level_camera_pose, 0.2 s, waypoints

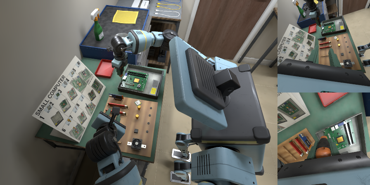R -114 745 705, -4 100 1, 44 1 90, 33. L -103 585 310, 0 59 81, 81 47 -34, 35. Base. Camera 911, 0 81 59, 100 0 0
R472686426496600501544501590033 L474646328500559581581547466035 B500500500

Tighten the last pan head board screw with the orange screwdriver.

R471687426495600501564502577000
